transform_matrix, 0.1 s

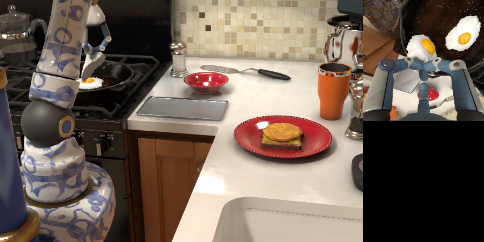R 525 137 1094, 0 0 -100, 100 7 0, 1, tips 0 -10 133, 6 5 132, -6 4 133. Base. Camera -820 -628 1539, 86 31 -41, 33 -94 -3
matrix: -0.069 0.998 0.002 0.525 0.998 0.069 -0.003 0.137 -0.003 0.002 -1.000 1.094; gripper: 0.001; thumb: 0.000 -0.010 0.133; index: 0.006 0.005 0.132; middle: -0.006 0.004 0.133
base: 0.000 0.000 0.000

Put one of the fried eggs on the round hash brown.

matrix: 0.010 1.000 0.002 0.527 1.000 -0.010 -0.003 0.089 -0.003 0.002 -1.000 1.092; gripper: 0.000; thumb: 0.000 -0.007 0.131; index: 0.004 0.003 0.130; middle: -0.003 0.002 0.131
